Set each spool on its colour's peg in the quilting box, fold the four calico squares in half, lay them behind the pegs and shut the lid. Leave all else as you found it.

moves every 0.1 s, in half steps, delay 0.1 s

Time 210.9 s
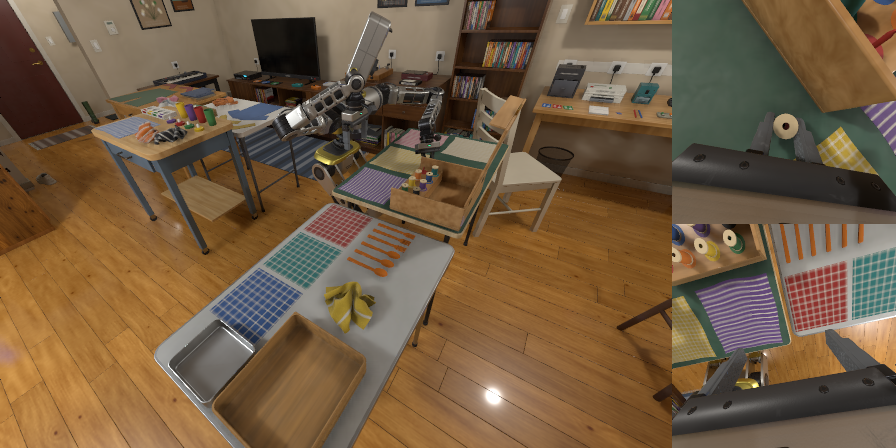C539 R512611514500600500442500419110e448589510 L605676568506586450401500487027e628615661

L500500500500500500500
hold
hold
L500482500
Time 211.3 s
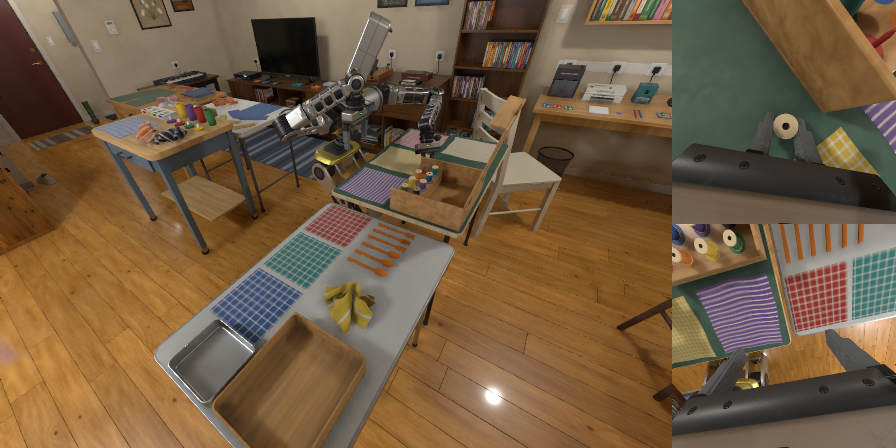C539 R512611514500600500442500419110e448589510 L605676568507586450401500487027e628616661

L500462500e502474500
L500442500
L500428500
L500414500
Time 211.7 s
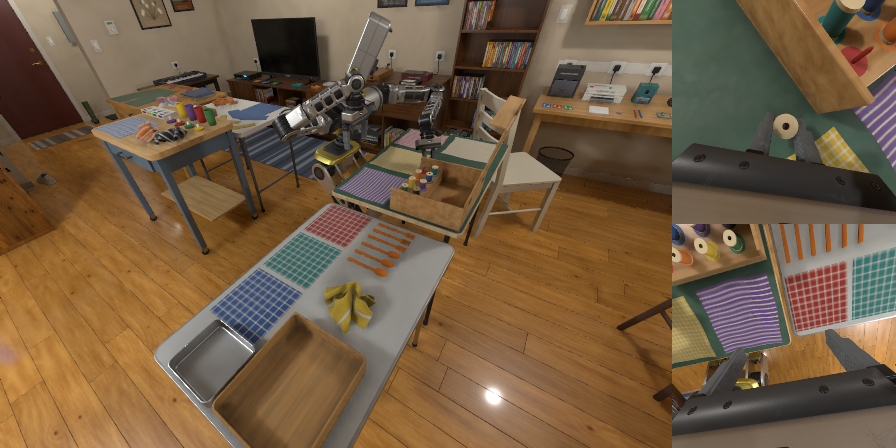C539 R512611514500600500442500419110e448589510 L605669568507586450401500487027e629611662

L498408498
L494412490500498500500
L488422480500494500500e498458474
L488448474500484500500e497462460
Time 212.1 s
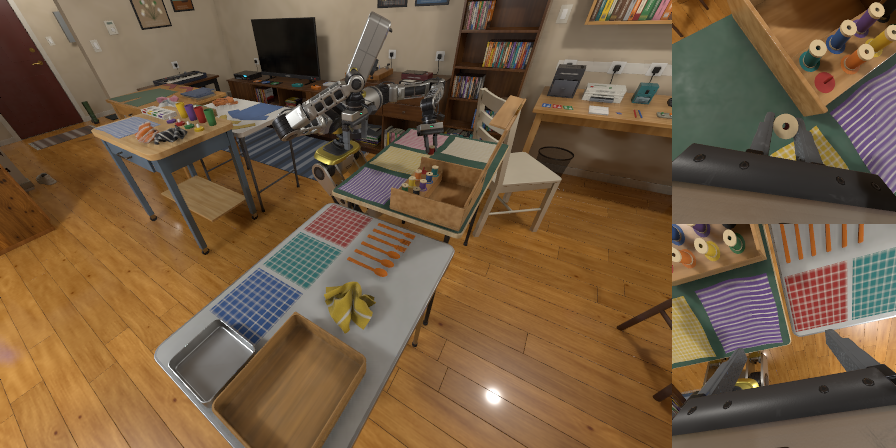C539 R512611514500600500442500419110e448589510 L605650567507586450401500486027e629603662

L488474474500474500500
L488490472500468500500
L486494470500466500500
L485498466500468500500
